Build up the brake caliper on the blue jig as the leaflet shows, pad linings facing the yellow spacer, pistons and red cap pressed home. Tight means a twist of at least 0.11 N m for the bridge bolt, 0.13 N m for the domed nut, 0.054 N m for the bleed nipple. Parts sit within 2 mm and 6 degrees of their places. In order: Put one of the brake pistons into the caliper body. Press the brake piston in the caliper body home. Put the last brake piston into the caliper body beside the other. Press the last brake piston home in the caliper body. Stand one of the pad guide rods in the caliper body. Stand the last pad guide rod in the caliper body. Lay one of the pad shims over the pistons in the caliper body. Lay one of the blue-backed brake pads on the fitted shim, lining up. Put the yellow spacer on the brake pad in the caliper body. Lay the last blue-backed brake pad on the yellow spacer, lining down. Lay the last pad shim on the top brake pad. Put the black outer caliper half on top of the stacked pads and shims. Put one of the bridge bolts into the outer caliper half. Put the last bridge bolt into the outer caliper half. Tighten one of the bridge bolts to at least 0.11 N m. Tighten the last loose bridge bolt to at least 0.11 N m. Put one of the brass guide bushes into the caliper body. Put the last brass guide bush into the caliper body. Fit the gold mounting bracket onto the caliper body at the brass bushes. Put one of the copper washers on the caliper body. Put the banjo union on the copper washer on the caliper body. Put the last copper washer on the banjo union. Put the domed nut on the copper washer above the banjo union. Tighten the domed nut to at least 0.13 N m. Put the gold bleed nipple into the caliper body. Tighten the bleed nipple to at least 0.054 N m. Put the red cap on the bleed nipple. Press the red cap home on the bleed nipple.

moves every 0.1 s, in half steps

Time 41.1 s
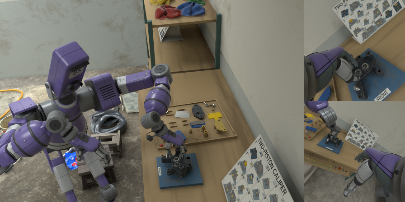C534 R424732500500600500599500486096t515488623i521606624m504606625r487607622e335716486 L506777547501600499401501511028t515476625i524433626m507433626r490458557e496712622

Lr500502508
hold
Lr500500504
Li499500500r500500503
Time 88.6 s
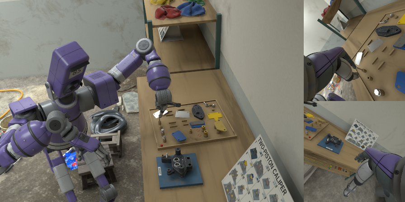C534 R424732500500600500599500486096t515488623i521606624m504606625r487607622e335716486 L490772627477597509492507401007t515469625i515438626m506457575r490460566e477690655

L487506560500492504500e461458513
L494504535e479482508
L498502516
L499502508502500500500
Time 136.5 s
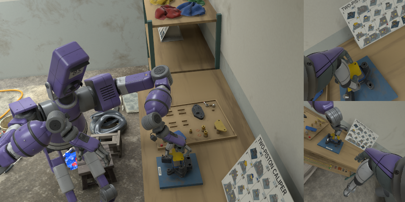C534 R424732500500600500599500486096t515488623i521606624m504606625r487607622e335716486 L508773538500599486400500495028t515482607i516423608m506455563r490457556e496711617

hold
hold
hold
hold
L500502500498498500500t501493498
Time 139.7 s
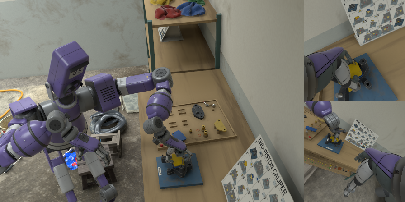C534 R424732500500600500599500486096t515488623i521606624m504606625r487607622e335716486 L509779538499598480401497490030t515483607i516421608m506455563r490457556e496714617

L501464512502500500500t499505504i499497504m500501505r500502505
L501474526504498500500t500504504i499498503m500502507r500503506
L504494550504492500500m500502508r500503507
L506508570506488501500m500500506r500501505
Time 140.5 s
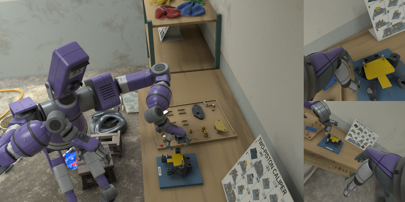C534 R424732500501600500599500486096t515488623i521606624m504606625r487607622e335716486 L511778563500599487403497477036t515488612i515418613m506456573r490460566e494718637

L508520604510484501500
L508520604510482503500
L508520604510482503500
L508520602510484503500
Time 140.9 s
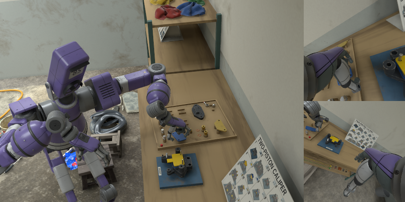C534 R424732500501600500599500486096t515488623i521606624m504606625r487607622e335716486 L512782585500600494406498465036t515488612i515418613m506456574r490460566e488727654

L506520588508486501500e461540563
L505520574506488501500e464528551
L504522548506492501500e477516529
L503522524e489508513
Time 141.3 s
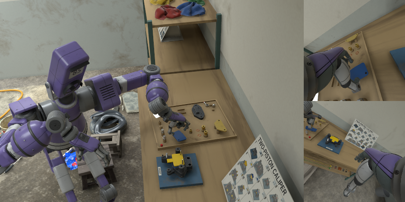C534 R424732500501600500599500486096t515488623i521606624m504606625r487607622e335716486 L513786600499600499409499458036t515488612i515418613m506456574r490460566e481734665

L503518508
L500512504
hold
L500502500
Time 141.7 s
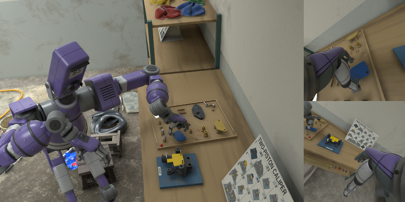C534 R424732500500600500599500486096t515488623i521606624m504606625r487607622e335716486 L514789602499600499410499457036t515488612i515418613m506456574r490460566e480735666

hold
hold
hold
L498510500503500492500
L498520500504502483500
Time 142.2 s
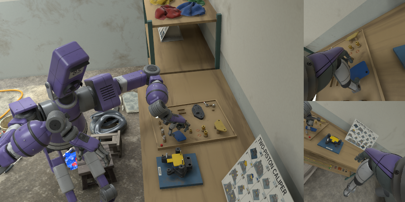C534 R424732500500600500599500486096t515488623i521606624m504606625r487607622e335716486 L513790602503600501410503457036t515488612i515418613m506456574r490460566e480734665

L498526500504502483500
L500530500503500488500
L502530500
L502526502
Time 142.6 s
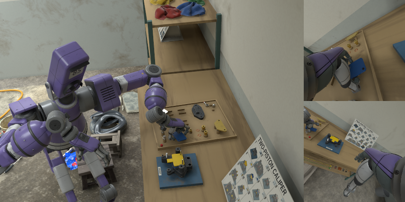C534 R424732500500600500599500486096t515488623i521606624m504606625r487607622e335716486 L514796602510599502410510458036t515488611i515418613m506456574r490460566e482733663

L502516502
L502514504
hold
hold
Lt502496496i501505495
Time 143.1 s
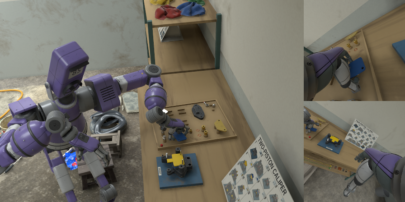C534 R424732500501600500599499486096t515488623i521606624m504606625r487607622e335716486 L514796601509600502410509458035t515487610i515418613m506456574r490460566e482734664

hold
Li501505496
Lt501496499i501504499
Lt500495500
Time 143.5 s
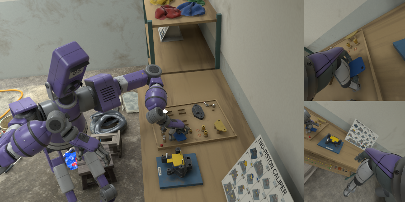C534 R424732500500600500599500486096t515488623i521606624m504606625r487607622e335716486 L514797602510600502410510458029t516483607i516423608m506456574r490460566e482734663

Li500500499
Lt501495500
Lt501496500
Lt501496500
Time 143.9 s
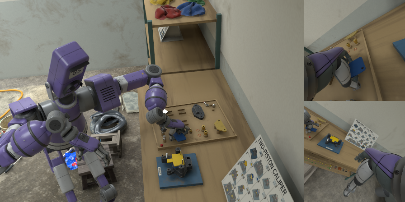C534 R424732500501600500599500486096t515488623i521606624m504606625r487607622e335716486 L514797602510599502410510458025t516480607i516424607m506456574r490460566e482733663

hold
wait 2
Lt500499499i500503499
Lt500496499i501506499m500500497r500500498
Lt500493498i501509498r500500497
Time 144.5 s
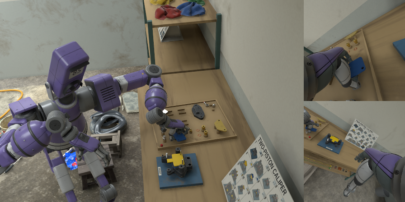C534 R424732500500600500599500486096t515488623i521606624m504606625r487607622e335716486 L514797602510599502410510458023t516479606i517427607m506456573r490460565e482733663

Lm500500497
L502498500t501491498i501505499m500500497r500500497
L502490502t501490498i500503500m500500497r500500497
L502478502t501490498i500504500m500500497
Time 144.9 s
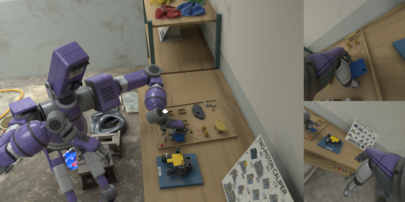C534 R424732500500600500599500486096t515488623i521606624m504606625r487607622e335716486 L514797602510599503410510458017t516476607i517431606m506456569r490460561e482733663

L500466500t501490497m500500497r500500497
L502466498t502490497i501506499m500500497
L500476500t501494498i501506498m500500497r500499497
L500486500i501507498m500500497
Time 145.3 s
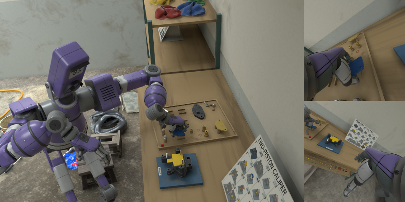C534 R424732500500600500599500486096t515488623i521606624m504606625r487607622e335716486 L514791602510599502410510458007t518468604i518435606m506456565r490459558e481734665

Lt500497500
Lt500496500i501507498m500499498r500499499
Lt500495500i501506498
Lt500495499i501506498r500499499
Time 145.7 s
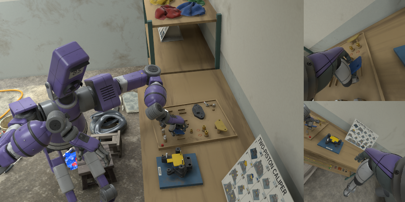C534 R424732500500600500599500486096t515488623i521606624m504606625r487607622e335716486 L514791602510599502410510458002t517465605i518440606m506455563r490458557e481734665

L500498500t501495498i501506498r500499499
Lt501495498r500499499
Li501505498
Lt500496500i501504499
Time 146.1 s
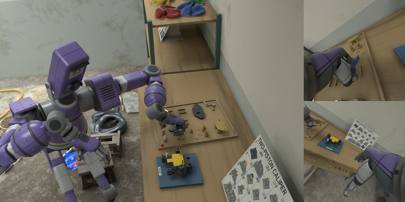C534 R424732500500600500599500486096t515488623i521606624m504606625r487607622e335716486 L514790602510599502410510458000t518461603i519444605m506455562r490457556e481734665

L500502502500502502500i501505499
L498506502498506504500t500497500
L498510504499510506500t500496500i501506498
L498510504499510506500t500495499i501506497
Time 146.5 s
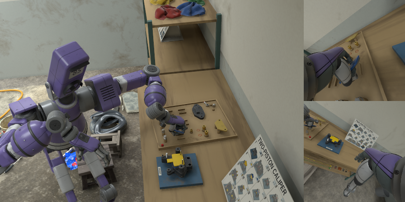C534 R424732500500600500599500486096t515488623i521606624m504606625r487607622e335716486 L513792602507600501408507462000t518459604i520446606m506455563r490457556e480735666

L498510504499510508500
L498510504499510508500t500495498i500507496
L498510504499510506500i501507496
L498510504499508506500
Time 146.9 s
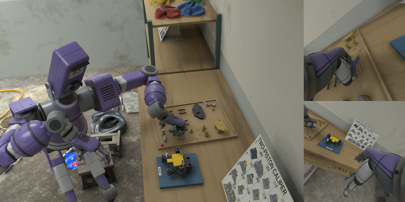C534 R424732500500600500599500486096t515488623i521606624m504606625r487607622e335716486 L513794603502600500405502469000t517458605i519447606m506455563r490457556e477737669

L500508504499508506500t501495499
L500506502
L498502500498504502500i501507496
Lt501494498
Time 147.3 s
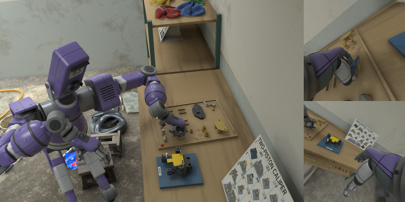C534 R424732500500600500599500486096t515488623i521606624m504606625r487607622e335716486 L513795603499600499404499472000t518458606i521447607m506455563r490457556e475738671

L500500500
Lt501492496i499506497
hold
Li499507496
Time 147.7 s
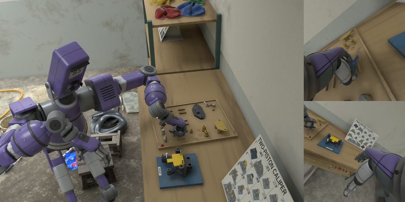C534 R424732500500600500599500486096t515488623i521606624m504606625r487607622e335716486 L513795603499600499404499472000t517457606i520447607m506455563r490457556e475738671

hold
hold
L500500500t501495498i501505498m500500501r500500501
Lt499509505i498492503m500500502r500501504
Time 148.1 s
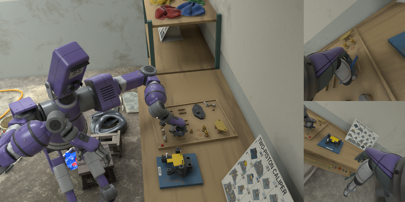C534 R424732500500600500599500486096t515488623i521606624m504606625r487607622e335716486 L513796603499600499404499472000t517458606i519447608m506455563r490457556e475738671

Lt498524507i497476506m500500506r500503507
Lt497530507i496472506m500501507r500501506
L500500500500502502500t497527503i497474503m500500506r500501506
Lt498517499i498484500m500500506r500500505
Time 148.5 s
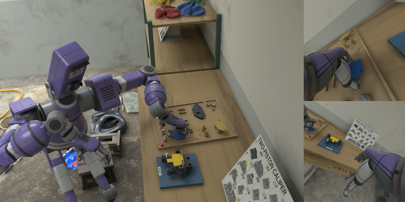C534 R424732500500600500599500486096t515488623i521606624m504606625r487607622e335716486 L513796603499600500404498473037t514488614i515417614m506455570r490459564e475738671

L500500500500500500500t498509499i500496500m500501505
Lt501502499i501502500
Lt501497500
Lt501494499i500504499
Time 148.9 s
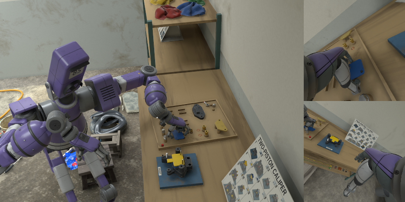C534 R424732500500600500599500486096t515488623i521606624m504606625r487607622e335716486 L513796603499600499404499473040t515491612i515416614m506457574r490459566e475738671

L496498502500504500500t501492499i500505500m500500499r500500499
L495496505500506500500t501497499i500502498m500499500
L495496505500506500500m499500500
L496498504500506500500t500501499m500500501
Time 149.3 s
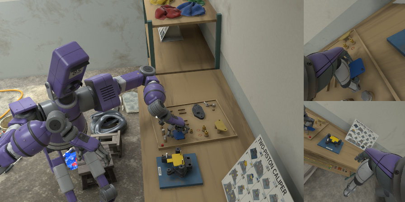C534 R424732500500600500599500486096t515488623i521606624m504606625r487607622e335716486 L512795604499600500403499476034t516487611i515419612m506456574r490459566e474739672

Lr500500501
hold
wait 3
Lt501496496i501505496
hold
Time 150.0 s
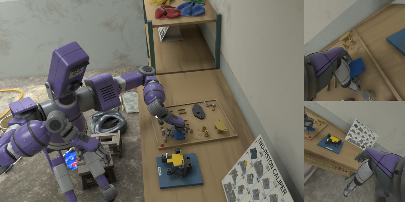C534 R424732500500600500599500486096t515488623i521606624m504606625r487607622e335716486 L512795604499600500403499477032t516485609i516421610m506456575r490459566e473739673

Li499500500
Lt499500502i499501501m500500499r500500499
Lt499497502i500506500m500500497r500500497
Lt500493501i502511497
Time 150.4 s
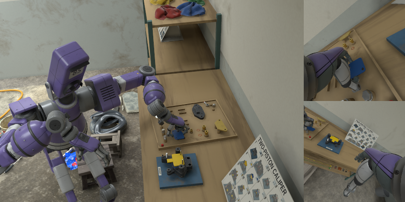C534 R424732500500600500599500486096t515488623i521606624m504606625r487607622e335716486 L512795604499600500403499477031t515485609i515421610m506456573r490459565e473739673

L500496500t500491499m500500497r500500497
L500490500m500500497r500500497
L500478500m500500497
L500468500m500500497r500500497
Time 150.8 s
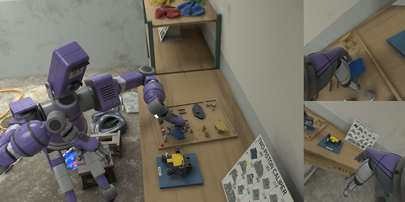C534 R424732500500600500599500486096t515488623i521606624m504606625r487607622e335716486 L512792604499600499403499477030t515484609i516422610m506456569r490459561e473739673

L500468500t501492499m500500497r500500497
L500478500m500500497
L500488500m500500497r500499497e502492500
L500494500
